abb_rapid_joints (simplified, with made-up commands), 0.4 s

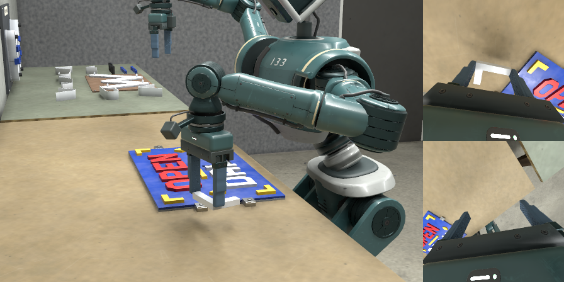R joints 21 121 -3 100 -57 103 -142, 301 -474 230, 0 0 -100, -51 -86 0, 110. L joints 83 78 -70 108 -87 103 -134, 396 398 60, 0 0 -100, 26 -96 0, 75. Torso joints 249. Base. Camera 670 1396 422, -27 -93 -25, -96 27 0
T_ROB_R: MoveAbsJ [21.1,121.0,-2.8,100.4,-57.2,103.2,-141.9], v10, fine, tool0;
T_ROB_R: g_MoveTo 110.0;
T_ROB_L: MoveAbsJ [83.1,78.0,-70.4,108.3,-87.3,102.6,-134.4], v10, fine, tool0;
T_ROB_L: g_MoveTo 75.0;
Set_torso [249.1];
Set_base [0.0,0.0,0.0];

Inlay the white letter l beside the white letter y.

T_ROB_L: MoveAbsJ [86.3,73.0,-70.7,120.6,-82.7,104.4,-98.2], v300, fine, tool0;
T_ROB_L: g_MoveTo 69.2;
Set_base [-0.1,-0.2,0.0];
